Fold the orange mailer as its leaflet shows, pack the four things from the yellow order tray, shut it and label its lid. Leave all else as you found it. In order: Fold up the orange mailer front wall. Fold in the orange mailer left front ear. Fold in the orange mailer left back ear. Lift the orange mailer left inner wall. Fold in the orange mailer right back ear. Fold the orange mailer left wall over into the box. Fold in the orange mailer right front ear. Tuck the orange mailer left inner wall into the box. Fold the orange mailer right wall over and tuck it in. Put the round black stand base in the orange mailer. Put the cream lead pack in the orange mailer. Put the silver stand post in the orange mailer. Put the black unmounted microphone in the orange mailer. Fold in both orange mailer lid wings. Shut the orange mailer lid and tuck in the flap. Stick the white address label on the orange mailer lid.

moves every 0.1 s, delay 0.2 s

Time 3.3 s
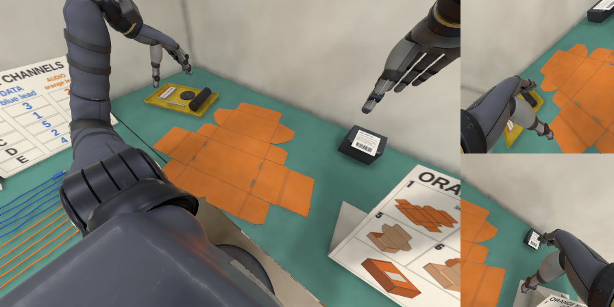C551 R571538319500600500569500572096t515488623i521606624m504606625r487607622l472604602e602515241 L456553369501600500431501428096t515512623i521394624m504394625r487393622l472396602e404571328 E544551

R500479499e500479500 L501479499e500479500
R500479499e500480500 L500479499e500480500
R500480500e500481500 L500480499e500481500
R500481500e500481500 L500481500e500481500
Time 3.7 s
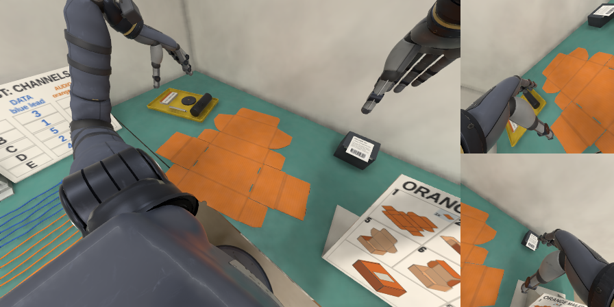C551 R571538319500600500569500572096t515488623i521606624m504606625r487607622l472604602e602515241 L456553369501600500431501428096t515512623i521394624m504394625r487393622l472396602e404571328 E544551

R500481500e500480500 L500481500e500481500
R500480500e500480500 L500480500e500480500
R500480499e500480500 L500480500e500480500
R500481499e501481500 L500481500e500481500
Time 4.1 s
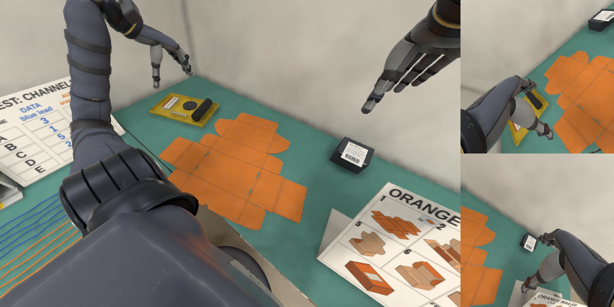C551 R571538319500600500569500572096t515488623i521606624m504606625r487607622l472604602e602515241 L456553369501600500431501428096t515512623i521394624m504394625r487393622l472396602e404571328 E544551

R501481500e501480500 L500481500e500481500
R501482500e501480500 L500481500e500481499
R500485500e502483500 L500485499e500485498
R500490500e501489500 L500490499e500490498
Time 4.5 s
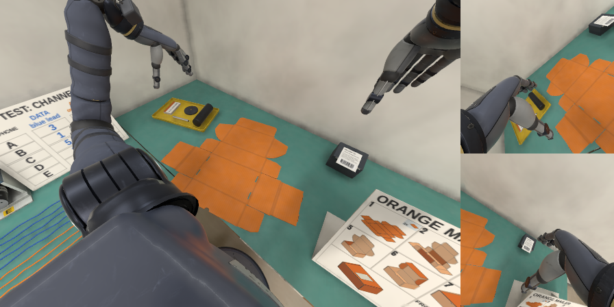C551 R571539319500600500569500572096t515488623i521606624m504606625r487607622l472604602e603515241 L456554369501600500431501428096t515512623i521394624m504394625r487393622l472396602e404572328 E544551

hold
hold
R500499500
B500500497
